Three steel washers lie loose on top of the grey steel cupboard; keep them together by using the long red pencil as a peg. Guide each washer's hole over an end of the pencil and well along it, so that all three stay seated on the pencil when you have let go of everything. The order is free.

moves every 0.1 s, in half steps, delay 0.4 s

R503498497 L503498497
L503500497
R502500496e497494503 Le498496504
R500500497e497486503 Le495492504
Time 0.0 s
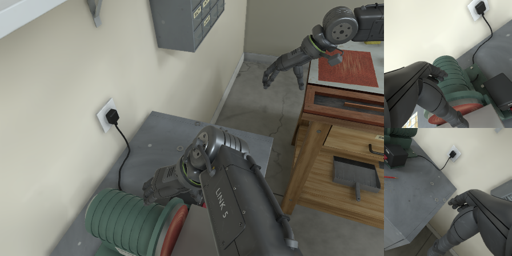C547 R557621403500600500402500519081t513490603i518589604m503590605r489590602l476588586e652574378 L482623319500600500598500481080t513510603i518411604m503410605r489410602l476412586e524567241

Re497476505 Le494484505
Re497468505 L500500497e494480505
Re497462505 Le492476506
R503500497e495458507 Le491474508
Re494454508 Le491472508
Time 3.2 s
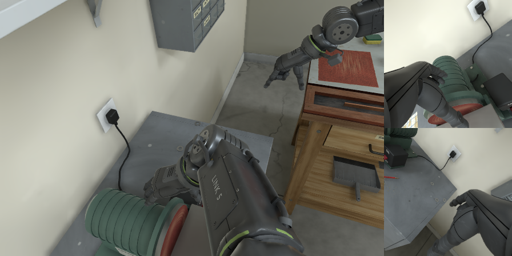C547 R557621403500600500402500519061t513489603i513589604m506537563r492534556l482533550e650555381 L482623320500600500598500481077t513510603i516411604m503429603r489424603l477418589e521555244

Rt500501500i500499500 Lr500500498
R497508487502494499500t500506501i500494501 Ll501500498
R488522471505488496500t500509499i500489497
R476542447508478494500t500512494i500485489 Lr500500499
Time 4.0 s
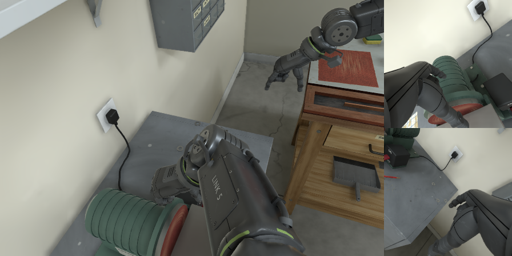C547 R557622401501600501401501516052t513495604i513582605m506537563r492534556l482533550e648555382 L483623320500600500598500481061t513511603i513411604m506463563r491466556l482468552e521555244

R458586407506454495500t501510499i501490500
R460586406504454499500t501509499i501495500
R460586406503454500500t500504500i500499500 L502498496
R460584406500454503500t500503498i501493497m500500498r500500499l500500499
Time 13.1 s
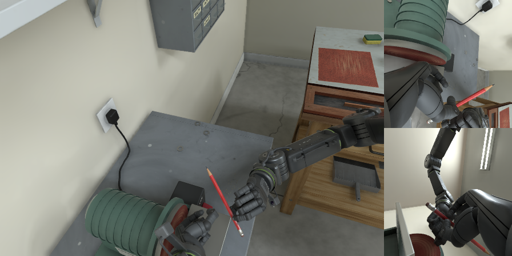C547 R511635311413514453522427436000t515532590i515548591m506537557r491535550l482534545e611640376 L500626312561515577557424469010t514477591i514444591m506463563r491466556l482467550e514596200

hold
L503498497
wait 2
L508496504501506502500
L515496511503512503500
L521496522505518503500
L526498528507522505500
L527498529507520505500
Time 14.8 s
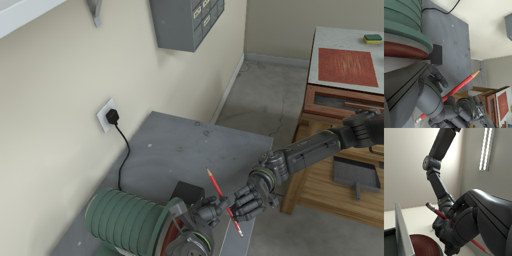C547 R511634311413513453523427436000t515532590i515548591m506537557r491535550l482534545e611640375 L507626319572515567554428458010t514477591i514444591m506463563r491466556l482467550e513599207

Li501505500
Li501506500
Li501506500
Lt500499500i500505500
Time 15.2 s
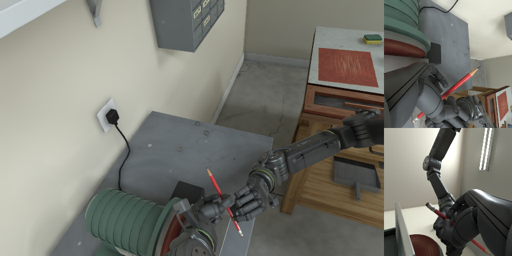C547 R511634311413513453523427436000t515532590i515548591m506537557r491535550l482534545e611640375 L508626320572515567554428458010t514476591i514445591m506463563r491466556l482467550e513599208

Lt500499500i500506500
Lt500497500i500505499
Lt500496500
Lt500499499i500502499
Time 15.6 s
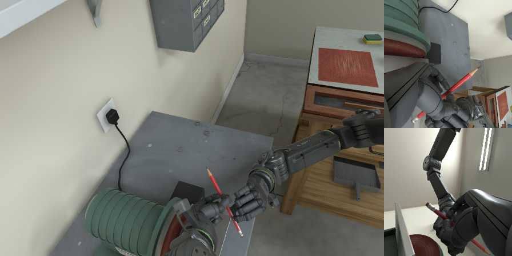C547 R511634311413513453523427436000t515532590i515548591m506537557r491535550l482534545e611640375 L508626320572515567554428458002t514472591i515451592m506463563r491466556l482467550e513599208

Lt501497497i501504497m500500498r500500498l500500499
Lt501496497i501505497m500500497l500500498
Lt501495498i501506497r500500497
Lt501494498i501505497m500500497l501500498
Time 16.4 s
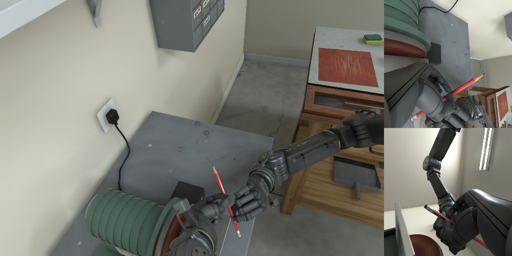C547 R511634311413513453523427436000t514532590i515548591m506537557r491535550l482534545e611640375 L508626320572515567554428458000t514471591i516456592m506463560r492466554l482467548e513599208

Lm500500497r500499498
Lt500497499i500503499m500500499r500500499
Lt500501500i500501500m500500502r500500501l500500501
Li500499500m500500502
Lt500502500i500498500
Lt500503500i500497500
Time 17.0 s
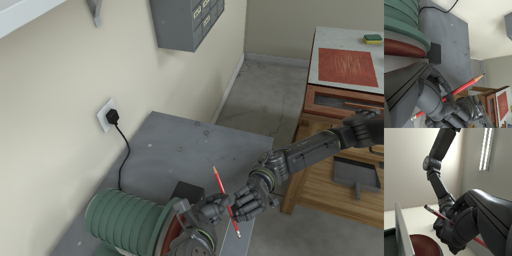C547 R511634311413513453523427436000t514532590i515548591m506537557r491535550l482534545e611640375 L508626320572515567554428458000t514471591i516456592m506463555r492466550l482467546e513599208

Lt500507500i499490500m500500502r500500502l500500501
Li499490499m500500504
Lt500503499i499492499m499500504r500500503l500500501
Lt500499499m499500503l500500501
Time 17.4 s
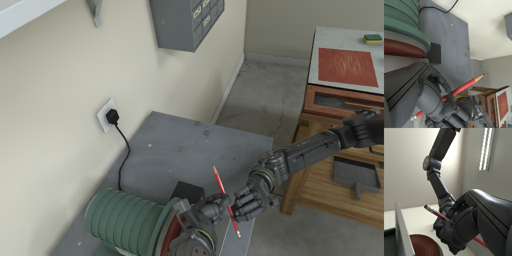C547 R511634311413513453523427436000t514532590i515548591m506537557r491535550l482534545e611640375 L508626320572515567554428458000t514472591i516455593m506463557r492466551l482467546e513599208

Lm500500502l501500501
Lr500500501l501500501
Lm500500501l500500501
Lr500500501l500500501
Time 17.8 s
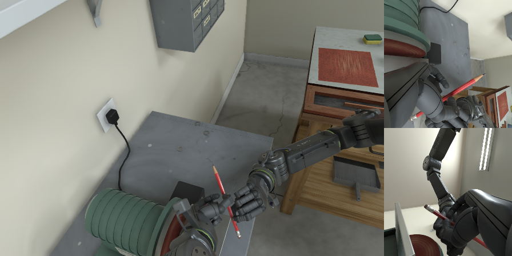C547 R511634311413513453523427436000t514532590i515548591m506537557r491535550l482534545e611640375 L508626320572515567554428458011t514478591i515445592m506463560r492466553l482467547e513599208

Ll500500501
Ll500500501
hold
L504498499
L508498504
L514498507t500498500i500503500
L512498505t500496500i500505500
hold
Li501505500
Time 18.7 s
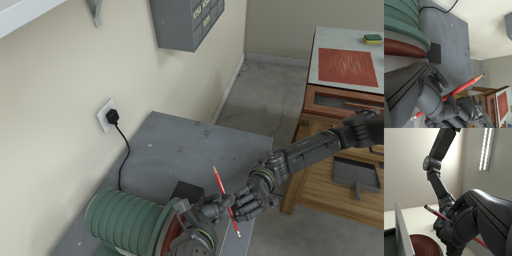C547 R511634311413513453523427436000t514532590i515548591m506537557r491535550l482534545e611640375 L508626320572515567554428458010t514476590i515444592m505463562r492466556l482467550e513599208

Lt501498500i501505500
Li501505500
Lt500498501i500505500
Lt500497500i500505499
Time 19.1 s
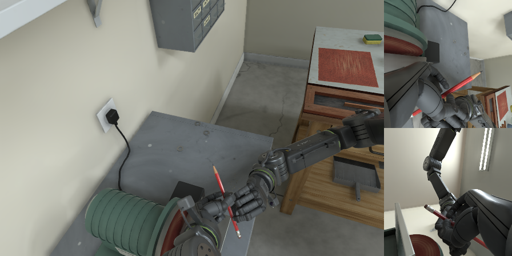C547 R511634311413513453523427436000t514532590i515548591m506537557r491535550l482534545e611640375 L510626321572515567554428458004t514473590i515449592m505463562r492466556l482467550e513599209

Lt500501500i500501499
Lt501498498i501503498m500500499r500500499
Lt501497497i501504497m500500497r500500497l501500498
hold
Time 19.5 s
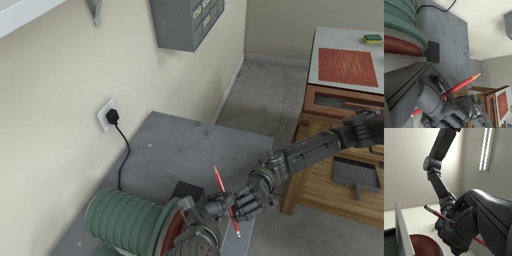C547 R511634311413513453523427436000t514532590i515548591m506537557r491535550l482534545e611640375 L510626321572515567554428458000t515471591i515454592m505463562r492466556l482467550e513599209

Lt500496498m500500497
Lt500496499i500504499m500500497r500500498l501500498
Lr500500498
Lm500500497r500500498l500500498
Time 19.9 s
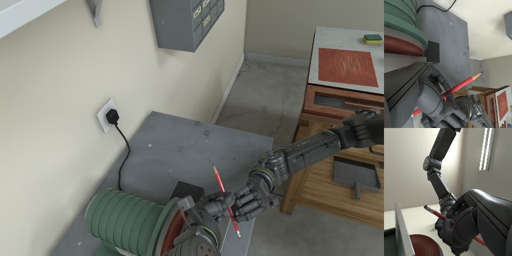C547 R511634311413513453523427436000t514532590i515548591m506537557r491535550l482534545e611640375 L510626321572515567554428458000t515471590i516455591m505463560r492466554l482467549e513599209

hold
Rt500501500i500499499 Lm500500498r500499498l500499498
Rt500499500i500499500
Ri500501500
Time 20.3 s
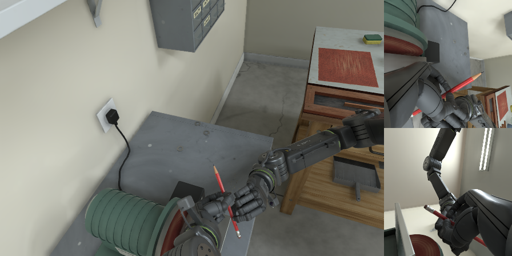C547 R511634311413513453523427436000t514532590i515548591m506537557r491535550l482534545e611640375 L510626321572515567554428458000t515471590i516455592m505463557r492467552l483467547e513599209

Rt500498500i500502500
Rt500497500i500503500 Lr499499499l500499499
Rt500493500i499506500m500500502r500500502l500500501
Rt500493500m500500504r500499502
Ri499504500m500500504r500499504
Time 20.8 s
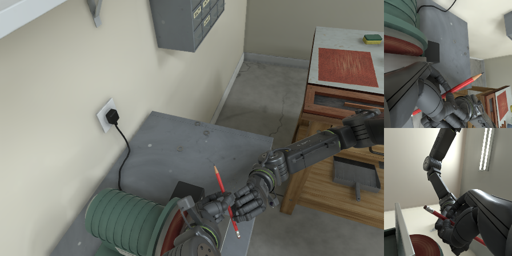C547 R511634311413513453523427436000t514532590i515548592m506537557r491535550l482534545e611640375 L510626321572515567554428458000t515471590i516455592m505463555r492466549l482466545e513599209

Rm500500503l500500501
Rl500500501
R511498504m500500501r500500502l500500501
R530494514r500500501l500500501
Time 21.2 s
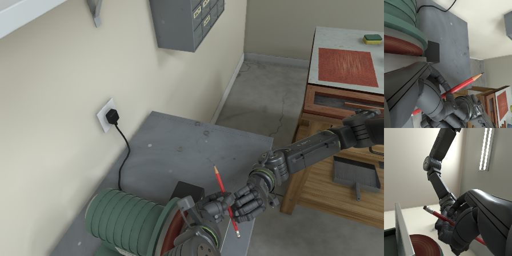C547 R511634311413513453523427436007t514526590i515554591m506537559r492534552l482534546e611640375 L510626321572515567554428458000t515471590i516455592m505463555r491465549l482466544e513599209

R542492525498504494500t499494501i499505500l500500501
R547492534491512486500l500500501e565488505
R539494537483520480500i499505500l500500501e571494495 Le498496501
R528498539479524476500t500497500i500503500e571498485
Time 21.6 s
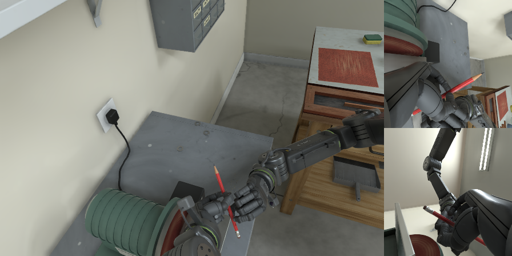C547 R511634311413513453523427436010t514524590i514555592m506537561r492534555l482534547e611640375 L510626321572515567554428458000t515471590i516455592m505463555r491465549l482465544e513599209

R518500540477528472500
R511502543475528471500
R506502547474528469500
R501504551474528469500l500499501
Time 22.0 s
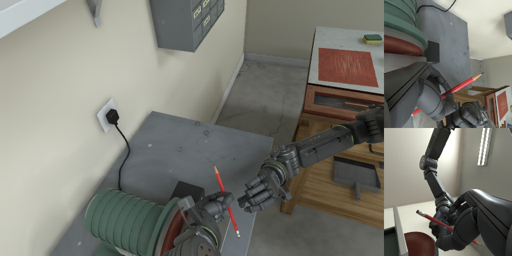C547 R518633317411517457515423438018t514518591i514560592m506537562r492534555l482534548e621638377 L510626321572515567554428458000t515471590i516455592m505463555r491465549l482465544e513599209

R498506554474528469500
R494508555474528469500
R489508559476528468500l501500501
R484510561476528468500l501500501
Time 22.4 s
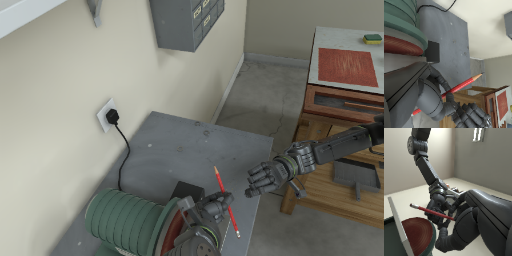C547 R520634325409527468492414450020t514517591i514562592m506537562r492534555l482534549e632637373 L510626321572515567554428458000t515471590i516455592m505463555r491465549l482465544e513598209

R479512562474528469500
R476514565474528469500
R473516567474526469500
R467518570474526469500
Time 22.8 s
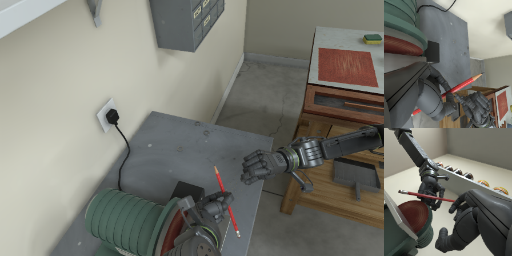C547 R519636335411540478469411467020t514517591i514562592m506537562r492534555l482533550e637637371 L510626321572515567554428458000t515471590i516455592m505463555r491465549l482465544e513598209

R463522571476526468500
R460524573474526467500
R457526573474524467500
R455528574474524467500
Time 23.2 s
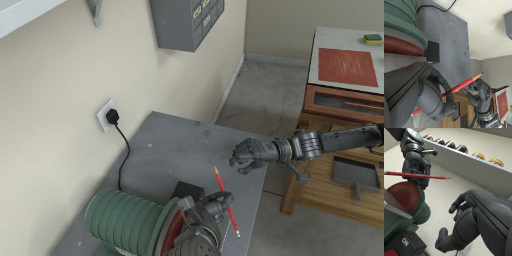C547 R516639346416553484449415487020t514517591i514562592m506537562r492534555l482533550e637637370 L510626321572515567554428458000t515471590i516455592m505463555r491465549l482465544e513598209

R453532574474524467500 L508500506497500500500i501504497m500499499
R450534574474524467500 L518506521489500499500
R447538574474524467500 L533514543479500500500
R443540575476524465500 L544526562469502503500
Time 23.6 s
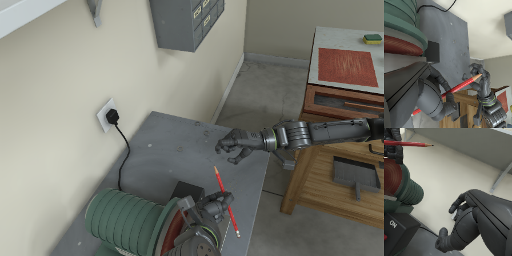C547 R509644359426565486433426508020t514517591i514562592m506537562r492534555l482533550e631637374 L510626321572515567554428458000t515471590i516455592m505463555r491465549l482465544e513598209

R441544573476524465500 L546540573464504510500
R439548573476522465500 L542556577466508518500e498458619
R439552570475522464500 L528560568474510525500e507472607
R436554567476520463500 L513552552482510525500e510488583
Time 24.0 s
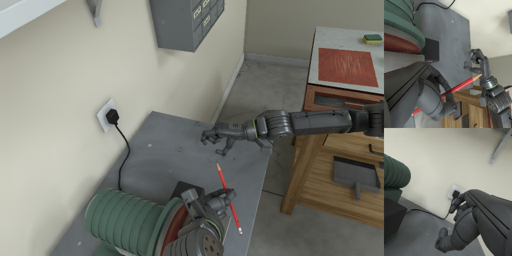C547 R501650372437576484423443529020t514517591i514562592m506537562r492534555l482533550e621635379 L512627324572518566554425462000t515471590i516455592m505462554r491465549l482465544e512596213

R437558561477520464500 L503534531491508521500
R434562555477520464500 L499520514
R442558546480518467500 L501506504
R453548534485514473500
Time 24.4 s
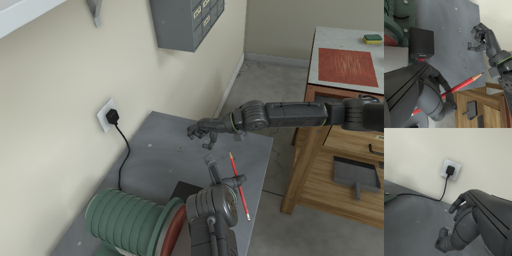C547 R491659385452585478418465546020t514517591i514562592m506537562r492534555l482533550e607633383 L519637337573536558559424474000t515471590i516455592m505462554r491465549l482465544e512589231

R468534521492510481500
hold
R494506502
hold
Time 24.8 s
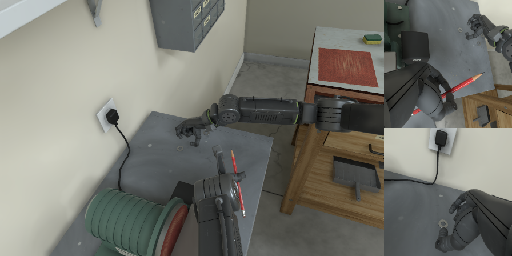C547 R481670395467589470420490559020t514517591i514562592m506537562r492534555l482533550e588632381 L519641341571545554565428475000t515471590i516455592m505462554r491465549l482465544e513589237

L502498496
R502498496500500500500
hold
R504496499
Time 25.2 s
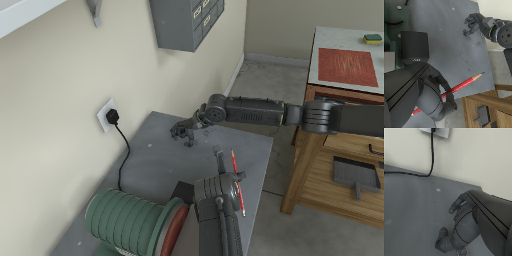C547 R477675398473591467422500562020t514517591i514562592m506537562r492534555l482533550e580631378 L519642341571545554565428475000t515471590i516455592m505462554r491465549l482465544e513589237

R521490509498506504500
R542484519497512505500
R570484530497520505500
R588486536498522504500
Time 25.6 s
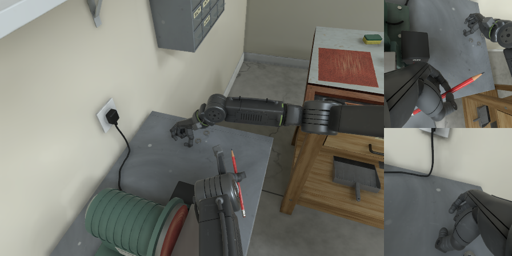C547 R476675398474591467422500562020t514517591i514562592m506537562r492534555l482533550e580631378 L519642341571545554565428475000t515471590i516455592m505462554r491465549l482465544e513589237

R582500532502520499500
R563510525503514495500
R537512513
R518508506502504496500
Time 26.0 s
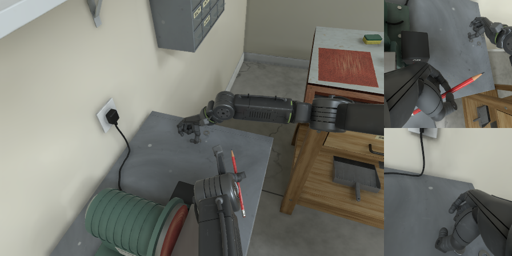C547 R484673402469589468427499568020t514517591i514562592m506537562r492534555l482533550e586631381 L519642341571545554565428475000t515471590i516455592m505462554r491465549l482465544e513589237

hold
hold
hold
hold
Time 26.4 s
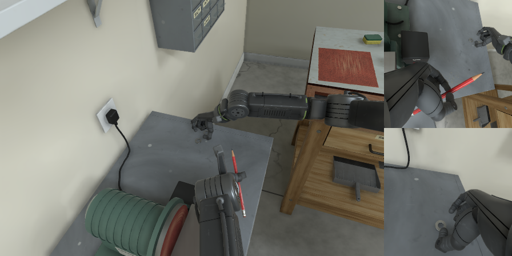C547 R494674406468590472433499574020t514517591i514562592m506537562r492534555l482533550e597631384 L519641341571545554565428475000t515471590i516455592m505462554r491465549l482465544e513589237

hold
R493508495
R486520493
R485528492
R488530492
R495528494
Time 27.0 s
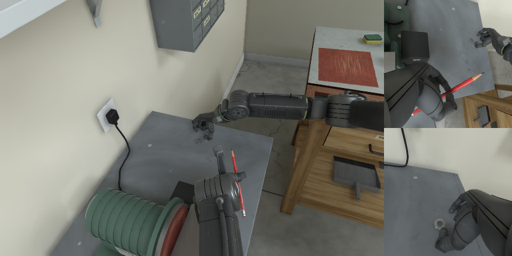C547 R494675407468591472433500574020t514517591i514562592m506537562r492534555l482533550e598631384 L519642341571545554565428475000t515471590i516455592m505462554r491465549l482465544e513589237

R499522496
R500514497
hold
hold
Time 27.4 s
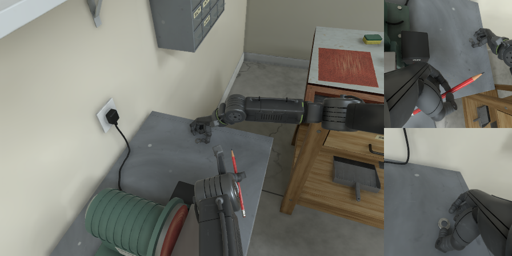C547 R492679406469591472433500574020t514517591i514562592m506537562r492534555l482533550e595633382 L519642341571545554565428475000t515471590i516455592m505462554r491465549l482465544e513589237

Rt500503500i500497500
Rt500505500i500495500
R503502497
R503502497i500495500
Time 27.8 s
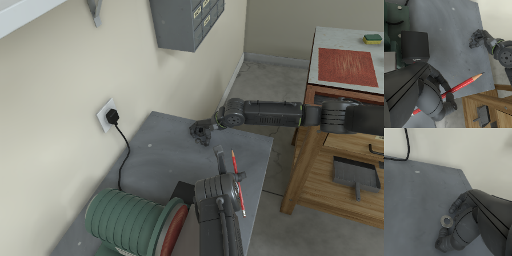C547 R491682406468591472433500574020t514517590i514562591m506537562r492534555l482533550e594634381 L519641341571545554565428475000t515471590i516455592m505462554r491465549l482465544e513589237

Ri501495500
Rt500502500i501495500
Rt500503500i501495500
Rt500504500i500495500
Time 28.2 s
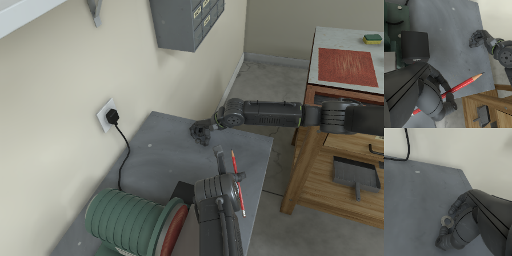C547 R491682406468591472433500574015t514520590i514558591m506537562r492534555l482533550e594634381 L519642341571545554565428475000t515471590i516455592m505462554r491465549l482465544e513589237

Rt499502499i500498499l500500499
Rt499504499i500496498m500500498r500500498l500500498
Rm500500497
Ri501496498r500500497l500500498
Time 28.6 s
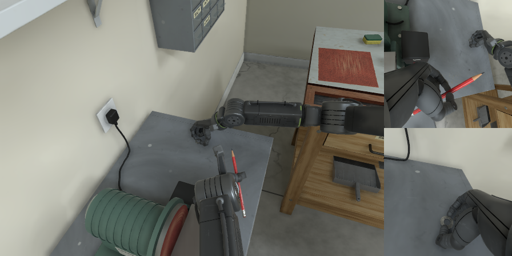C547 R491682406468591472433500574011t515521590i515553592m506537562r492534555l482533550e594634381 L519641341571545554565428475000t515471590i516455592m505462554r491465549l482465544e513589237

Rm500500497l501500498
hold
Rm500500497r500500498l500500498
hold
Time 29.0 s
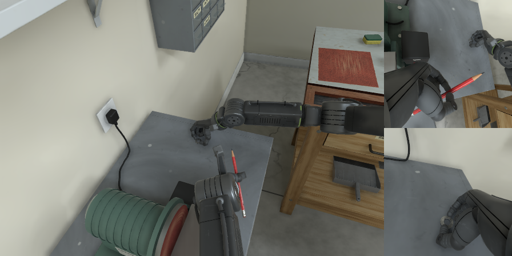C547 R491682406468591472433500574011t515522591i515553592m506537560r492534554l482533549e594634381 L519641341571545554565428475000t515471590i516455592m505462554r491465549l482465544e513589237

hold
R502494499m500501498r500501498l500501498
R503486497
R508472501
R516460500497498500500t500501498i500496498r500501499
R526444494489496499500i500497499m500499501r500501500l500500501
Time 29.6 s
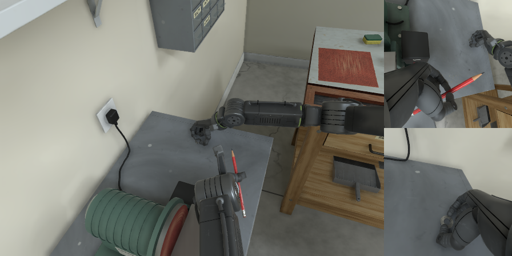C547 R491682406468591472433500574010t515522591i515554592m506537556r492533551l482533546e594634381 L519641341571545554565428475000t515471590i516455592m505462554r491465549l482465544e513589237

R531430484480492498500m500499502r500501501
R538420468469488497500t500501499
R539412454462484498500m500500502r500500501
R541412440458482496500i501496498
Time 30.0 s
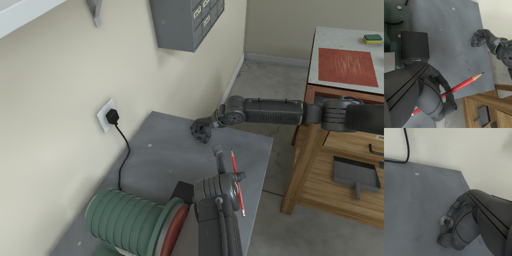C547 R492679406469591472433500574011t514522591i515553592m506538554r492534549l482534544e595633382 L519642341571545554565428475000t515471590i516455592m505462554r491465549l482465544e513589237

R542412428456482498500t500502499
R542416420456482498500t500503499i501494498m500500499
R544418416455482499500t500504499m500500498r500500499
R543422411455482499500l501500499
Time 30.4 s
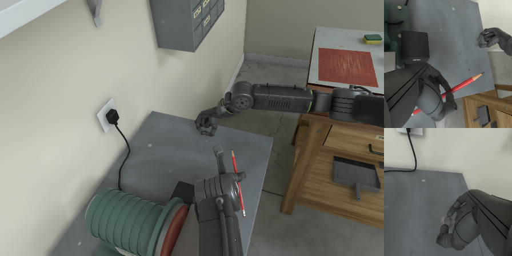C547 R498666401471585457429511570011t515522590i515554592m506537556r492535550l482534545e601627387 L519642341571545554565428475000t515471590i516455592m505462554r491465549l482465544e513589237

R542424410455482499500r500501498e524490506
R542428410456482501500t500504498m500500499
R540430411456482501500
R537434414456484501500
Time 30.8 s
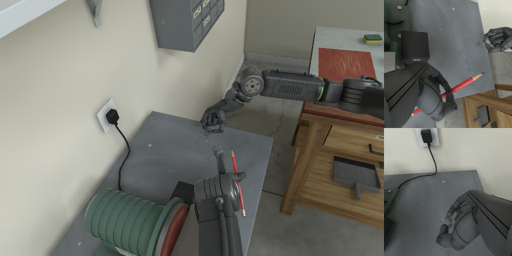C547 R504652388477572435423528558010t515522591i515553592m506537556r492535550l482534545e607623390 L519641341571545554565428475000t515471590i516455592m505462554r491465549l482465544e513589237

R535438421459484501500
R528448434464486501500
R523460449472488500500
R514476470
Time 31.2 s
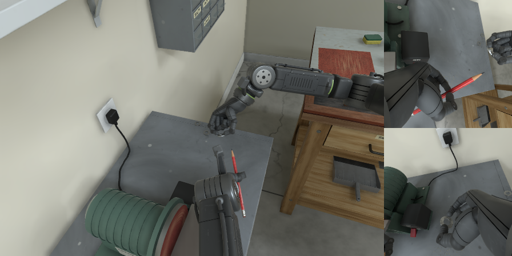C547 R512638371485550415418541539010t515522591i515553592m506537555r492536548l482534544e612622391 L519642341571545554565428475000t515471590i516455592m505462554r491465549l482465544e513589237

R508488485t499503498
Rt499502498i500496498m500500501r500499501
Rl500500501
Ri501496498m500500502r500499502
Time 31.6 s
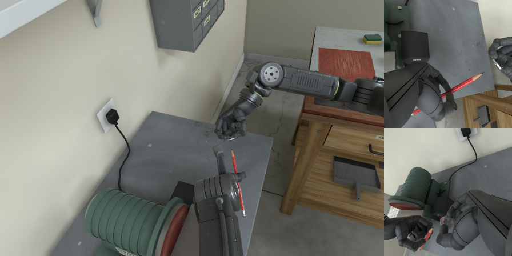C547 R516630361491534407415546525010t515522591i515553592m506537554r492536548l482534544e613624390 L519641341571545554565428475000t515471590i516455592m505462554r491465549l482465544e513589237

hold
R499500493497502500500
R496500483492504499500
R495504473487506498500
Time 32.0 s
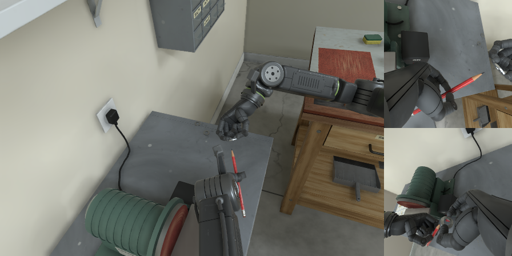C547 R517628359492531405415547522010t514522591i515553592m506537555r492535549l482534544e613625389 L519642341571545554565428475000t515471590i516455592m505462554r491465549l482465544e513589237

R494506468489506499500
R498510470492504499500
R502510472
R505512475
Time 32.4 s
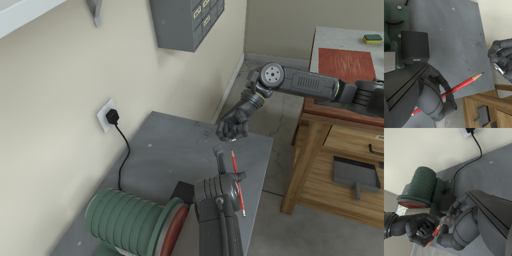C547 R516628358492529405415548522010t514522591i515554592m506537556r492535550l482534545e613625389 L519642341571545554565428475000t515471590i516455592m505462554r491465549l482465544e513589237

R506512476
R505516475
R508520469
R509522464
